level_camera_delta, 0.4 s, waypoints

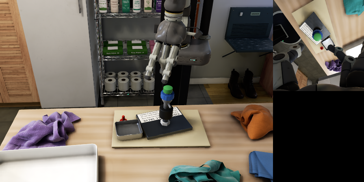R 121 456 869, -2 100 -3, -44 -4 -90, 72, tips 0 -56 176, 30 124 157, 0 39 178, -30 124 157. Camera 749, 0 54 84, 100 -1 0

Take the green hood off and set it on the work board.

R504502498500507500480t500517500i500500500m500497500r500500500
